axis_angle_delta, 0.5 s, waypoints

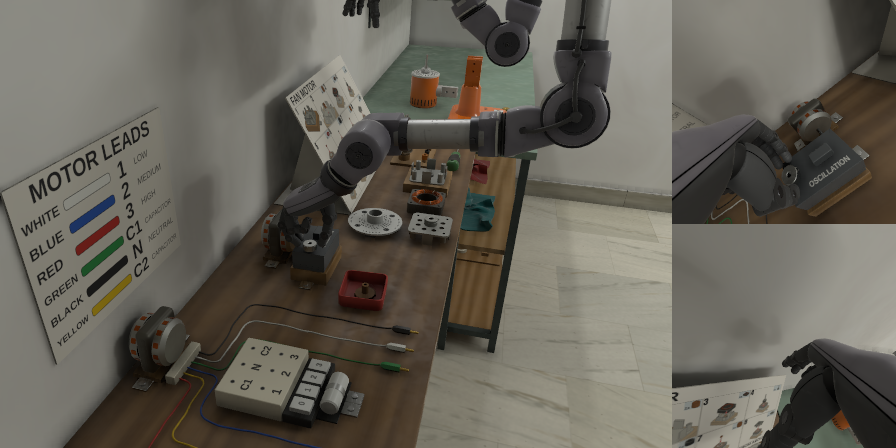R 462 -203 390, 13 1 -99, 73 -67 9, 96, tips 15 -12 123, 26 105 124, 5 106 125, -16 106 122, -40 102 103. L 416 347 90, -2 -1 -100, -100 2 2, 29, tips 15 -25 124, 22 -69 126, 5 -69 125, -11 -40 66, -27 -37 59. Base. Camera 126 1180 619, 24 -84 -49, -96 -28 0

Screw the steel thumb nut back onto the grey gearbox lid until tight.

right position: 0.1 0.0 0.0
left position: 0.2 -0.1 0.0; rotation: 0.01 0.00 1.00 63.8; thumb: 0.0 0.0 0.0; index: 0.0 -0.1 0.0; middle: 0.0 0.0 0.0; ring: 0.0 0.0 0.0; little: 0.0 -0.1 0.0
base: 0.0 0.0 0.0
